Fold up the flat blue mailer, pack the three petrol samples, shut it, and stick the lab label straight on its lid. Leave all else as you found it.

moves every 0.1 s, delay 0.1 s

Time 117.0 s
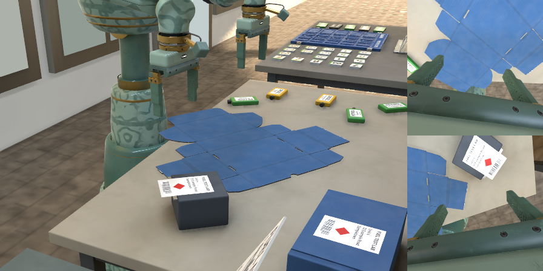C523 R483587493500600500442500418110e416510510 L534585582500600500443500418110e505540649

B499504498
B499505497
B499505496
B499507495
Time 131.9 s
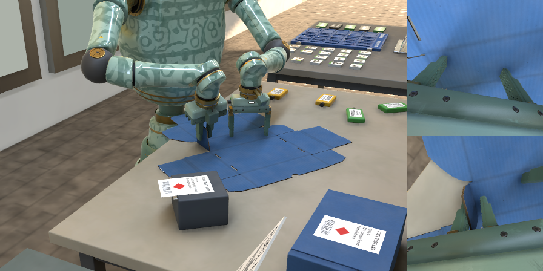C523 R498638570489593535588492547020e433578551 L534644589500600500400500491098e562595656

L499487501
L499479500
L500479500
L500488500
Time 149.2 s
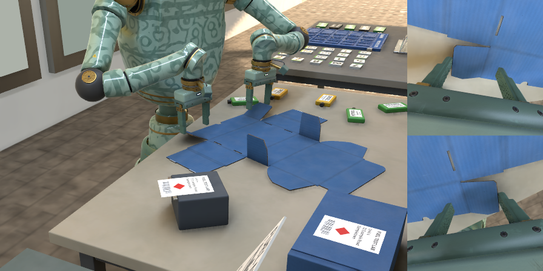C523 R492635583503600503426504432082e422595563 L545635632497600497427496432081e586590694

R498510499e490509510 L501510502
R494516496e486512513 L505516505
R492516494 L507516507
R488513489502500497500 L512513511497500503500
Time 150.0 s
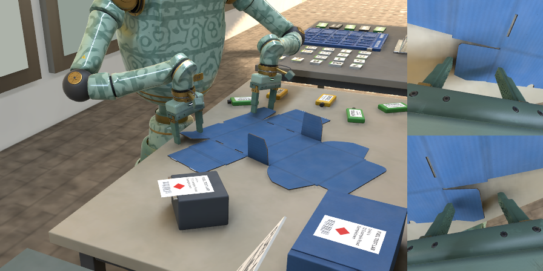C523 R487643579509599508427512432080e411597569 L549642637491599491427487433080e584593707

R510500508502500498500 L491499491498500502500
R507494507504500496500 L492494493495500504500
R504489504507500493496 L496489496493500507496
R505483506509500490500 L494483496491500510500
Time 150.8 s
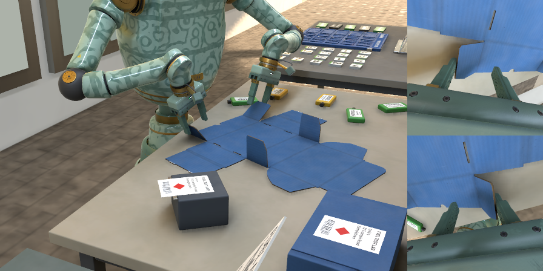C523 R493634585527593525432537437064e408597570 L543634631473593475431463437065e584592711

R519492518501500499493e522508500 L481493484499500502493
R519501518e523510504 L480502482
R519509518e521514509 L481509482
R516515516e516515513 L483515485
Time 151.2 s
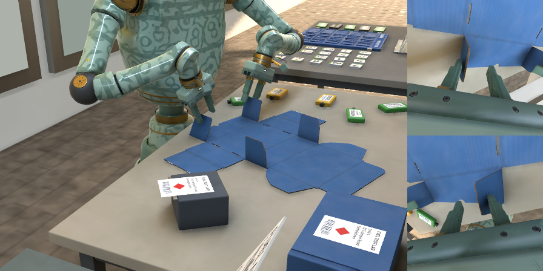C523 R501631593529592527433540438045e416600570 L535630623470591473433459438045e582595702

R513519513 L486519488
R510519509 L490520492
R505514505500500500500 L495515496500500499500
R496494497498500502500 L504495504502500497500
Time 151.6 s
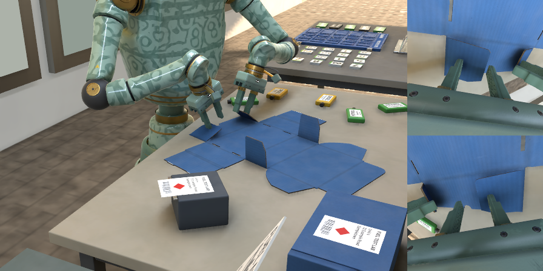C523 R507638598529592527433540438045e422606576 L529638618470591473433459438045e576601697

R487474489495500506500 L512474512505500494500
R479466481491500510500 L521466519509500491500
R474467476489500512500 L526466523511500488500
R477470478488500513500 L523469521512500487500
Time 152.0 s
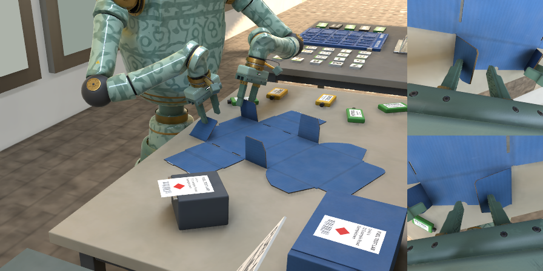C523 R503631594522596520430529435045e424599568 L534630622478595480430470436045e582594694

R482475480489500512506e513467473 L521475516511500488506e519467481
R486488467493500508500 L535489511508500493500e513479504
R489502451497500504514 L550502508504500497515e509490526
R490509445 L556508506e506496533
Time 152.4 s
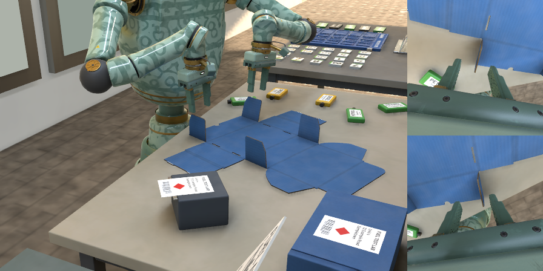C523 R495621582506600505427508433051e426586556 L546620629494600494427491433051e591581690

R490511444499499501514 L556511505501500499513e503498529
R492516445 L555516504e499501524
R493521447499500501518 L552522503500500498518
R494528455 L545528502
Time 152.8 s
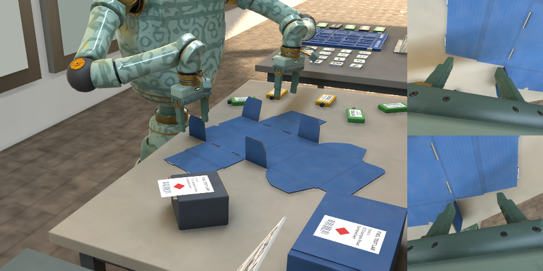C523 R491626558505600505427507432077e418587558 L571626631494600496427493433077e592581703

R495531464 L536531501500500499500
R497521479 L520521501
hold
L500500500
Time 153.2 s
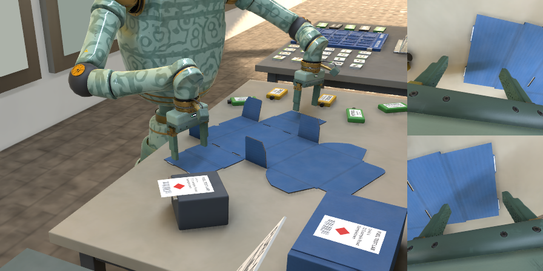C523 R489638542504600505427506432095e418591561 L586637632495600496426494433095e590584707

hold
R500501499 L499501499
R501506498 L496505494
R502511497 L493510490
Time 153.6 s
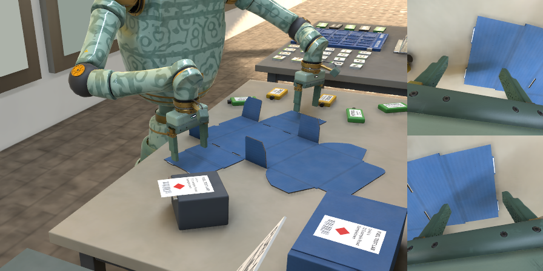C523 R489638542504600504427506432095e418591561 L586637632496600496426494433095e590584707

R502513497 L491513488
R501513497 L492513488500499500500
R501509498 L495509492
R500504500 L498504498
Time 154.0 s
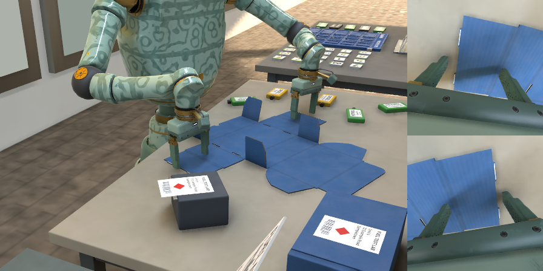C523 R489644541504600504427506432095e419593563 L583643627496600496427494432095e588588702

R500502501 L500503500
R500503501 L500503501
L500503500
R500503501
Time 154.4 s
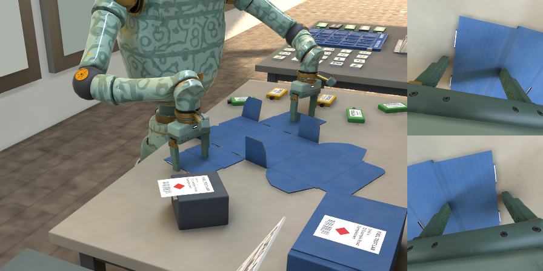C523 R489645540504600504427505432095e420594563 L583644626496600496427494432095e587589701

R500503501501500499500 L500503500
hold
hold
R502502503 L498502499
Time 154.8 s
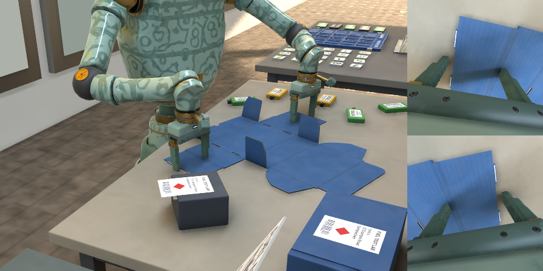C523 R489645540504600503427505432095e420594563 L583644626497600496427495432095e587589701

R504501505 L496501497
R508501508 L492501493
R510501510 L490501491
R507499507 L492499493
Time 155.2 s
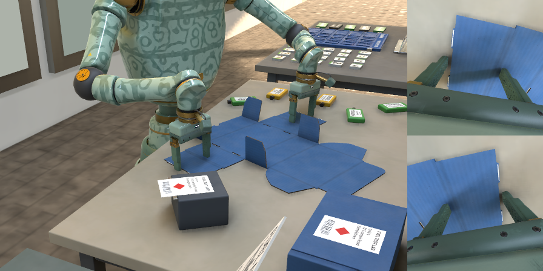C523 R491645542503600503427504432096e421594563 L582644625497600497427496432096e587589699

R505496505 L494496495
R505491506 L494491496
R505486507 L493486496
R507483508 L491482494
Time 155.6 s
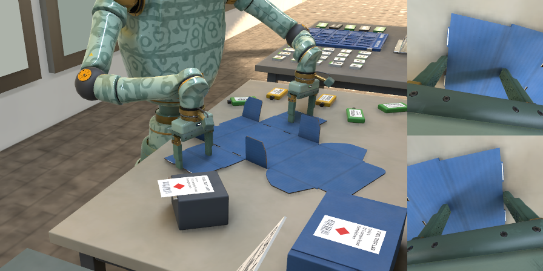C523 R492643542503600503427504432098e421594562 L581643624498600497427496432098e587589698

R509481509 L490480493
R510481511 L489481492
R511483512 L488483491
R512485512 L487485489
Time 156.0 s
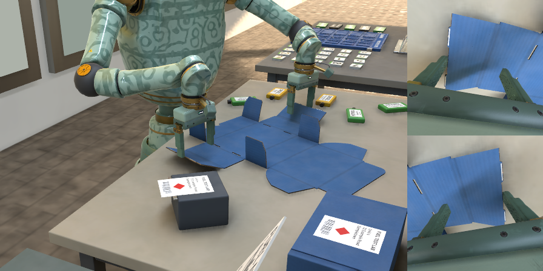C523 R493635544502600502427503432098e422590559 L579635623498600497427497432097e590585696

R511489511 L488489490
R504501504 L495500497
R496513497e495510508 L503513504
R493521495 L506521507
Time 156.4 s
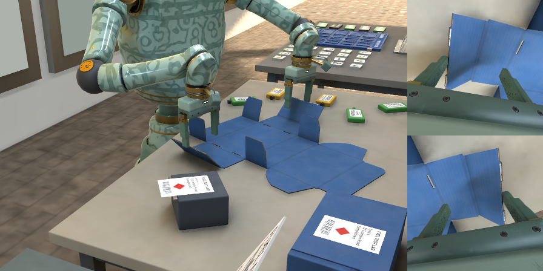C523 R496630546503600502427504432097e424588558 L577630620498600497427497432096e591583693

R492524494 L507523508
R488522490504500496500 L511521512496500505500
R485517487506500494500 L514517515494500506500e495508528
R491511493505500495500 L508512509495500504500
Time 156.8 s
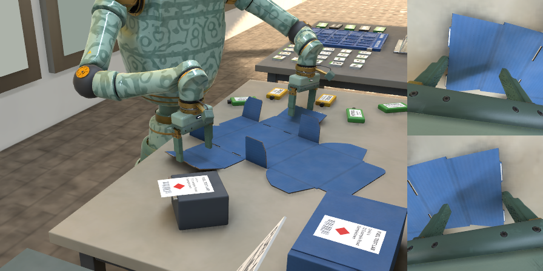C523 R491640542505600505427507432095e420592562 L581639625495600495427493432095e589586700

R502508504 L497508498498500503500
R509505509501500499500 L491504491
R511501510 L489501490
R508498507501500499500 L492498493498500501500
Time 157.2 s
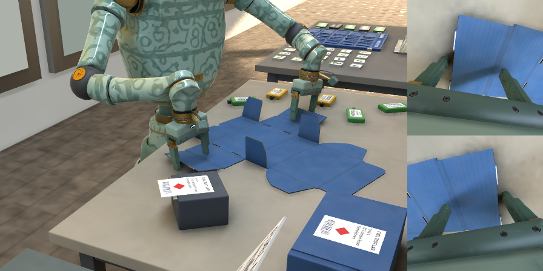C523 R490643542509599510428513432095e418594563 L582643625490599491427487432095e587589703

R504494503502500498500 L497494497498500502500
R503488504503500496500 L496488498497500504500
R503483504504500495493 L496483497495500505494
R504478505505499494500e497495497 L495478496494500505500
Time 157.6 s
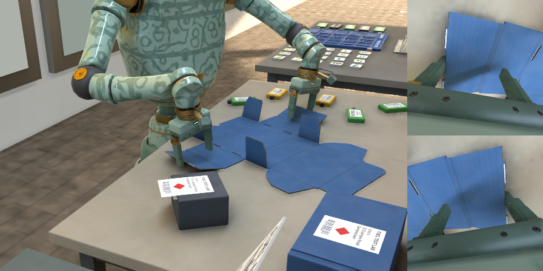C523 R492641543512599511428516433096e418593563 L580640623488599489428483433096e588588702

R507474506505499494485e499494496 L493474495495500505484
R508469507504500496500e501489492 L492469493497500504500
R510465510503500497479e504487489 L489465490498501503479
R513465513503500497500 L486465488497500503500
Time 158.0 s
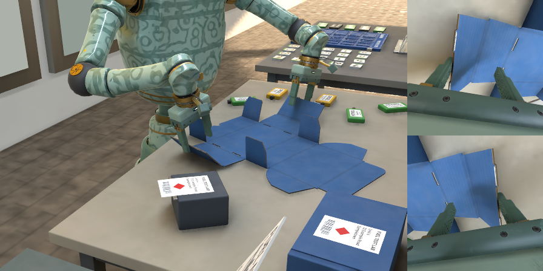C523 R495630545519597517429526434076e418590560 L578629621482597482429474434075e590584703

R517468517503500497485 L482468484497500503485
R522472521 L478473479498500502500
R527479526501499499495 L473479475499500501496
R533485531502500499500e532500497 L466485470499500502500e494501462
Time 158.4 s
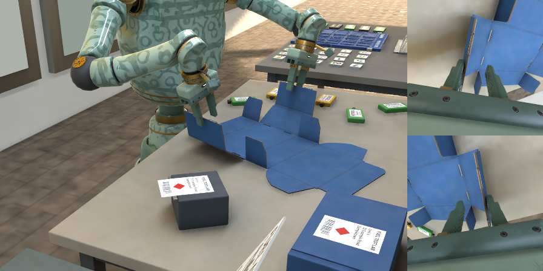C523 R502616553522595520430530435041e422584555 L570615614478595479430470435040e593580695

R537490535502500499500e537505502 L462490465499500502500e489505458
R539497538502500498500e538508506 L460497463498500502500e484506457
R535500534e534507508 L464500468e484506464
R507494507499500501500e509496499 L492494494500500499500
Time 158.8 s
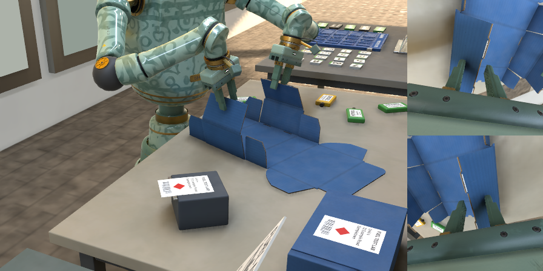C523 R518611568523595522431532436036e438585556 L554611599476595478431467435036e588580677

R477487479496500503500e483484488 L523487522503500496500
R463489467494500505500e472480486 L536489534505500494500
R463494466494499507500e474481489 L537494535507500493500
R468494469493499508500e479482491 L533495530507500493500
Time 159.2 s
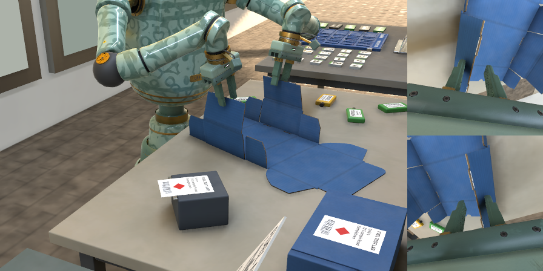C523 R513608563519597518429526434036e435580552 L559607604481596482429474434036e592576679

R473494477494500507500 L527494524507504493500
R481496496496500505500 L521496510505520492500
R487499514497500503503 L517499495503538492503
R490501521498500502500 L514500488503546493500e493504478
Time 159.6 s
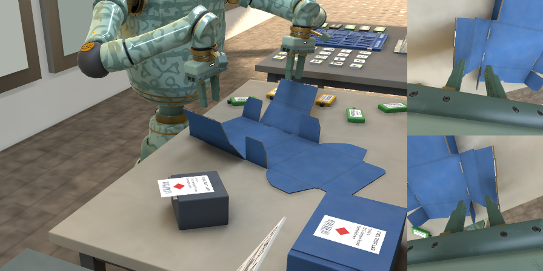C523 R502606555510599510428514432036e428574549 L571605613491599492419488443036e596569685

R491501523499500502504 L513500487502547493500e491507478
R491501523499500502500 L511502486501547494500e489509480
R491500523498500502500 L510503484500547495500e490506482
R491500524498500502500 L508505481500547497500e490505482
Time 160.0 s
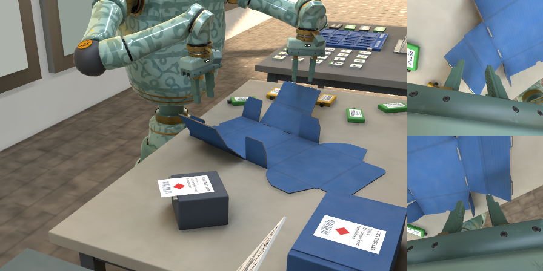C523 R498606564507600507427510432041e426572549 L576605607498600499401498510039e592572675

R491501523499500502504 L506506480500548499504e490505482
R491503522499500502500 L505507479500548500500e490505483
R492506521498500501500 L506507479499547499500e488507483
R492510519498500500500 L505508480499547499500e485509483
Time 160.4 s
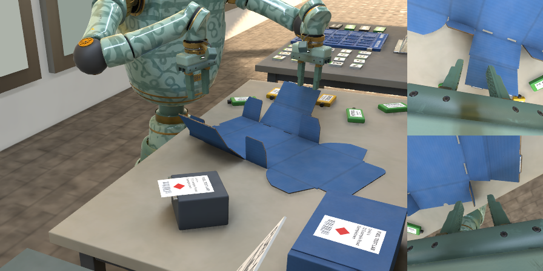C523 R494607575504600504427505432045e427571549 L579608598500600501433499575043e587574667

R492513518498500500503 L504509481499547498503e486508484
R492515517497500500500 L503510481498547496500e485510486
R493516516497500500500 L503512481498548496500
R494516514497500500500 L503513481498547496500
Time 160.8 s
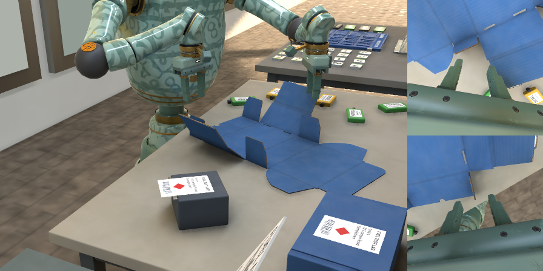C523 R491613583504600499427502432048e427575550 L581612589503600499500501600046e581577660

R494517513498500500500 L502515482498545495504
R496519510498500499500e496519510 L502520484497538495500
R498520506499500499503e494519511 L503524487498530497500
R499512502e496511507 L502516492499517498500
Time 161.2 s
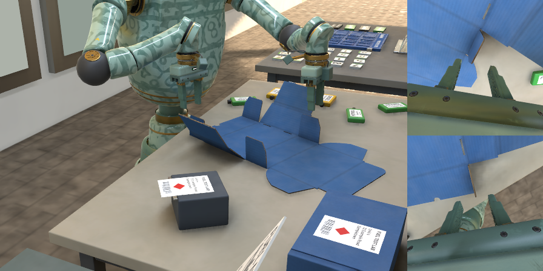C523 R488621588505600495427500432048e426582553 L582619581507600494562500578050e574582655

hold
hold
hold
hold
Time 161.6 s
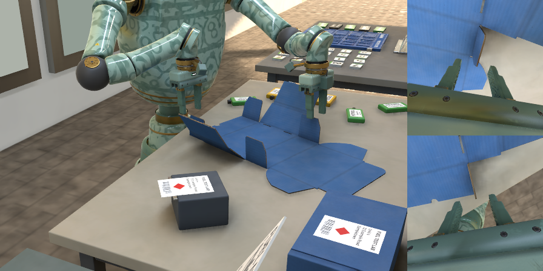C523 R488624588505600495427500432051e425584555 L583624579507599493573500568050e572584654

hold
R501512500 L501511499
R501523499500501500500 L503522498499501500500
R501525498 L503526498
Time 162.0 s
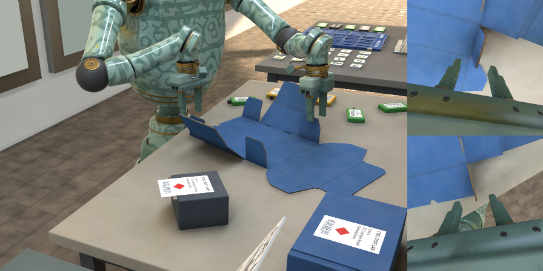C523 R489628588505600495427500432051e424586556 L583627579507599493573500568050e572584654

R502522499500500500487 L502523499500501500488
R501515500 L500515499500500500500
R500507500499500500460 L499507499500500500460
R502502502499500500462 L498502498
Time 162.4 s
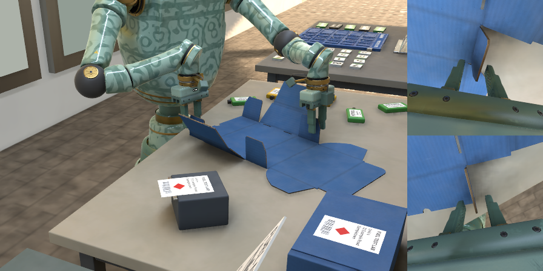C523 R489636588504600495427500432023e422591560 L584636578507599492574500567024e570586654

R503500504 L497500498
R501501503500500500500 L500500499
hold
hold
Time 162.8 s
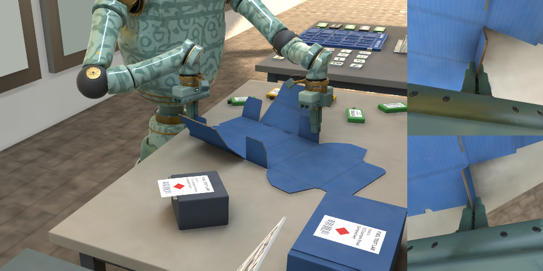C523 R490636588504600494426499432002e423592561 L583636577507599493574500567002e569586653

hold
R501499499 L498496503
R503497498500500499500 L495492506
R505493495 L491489509501501502500
R507491493498501498500e503498499 L485489512503501504500
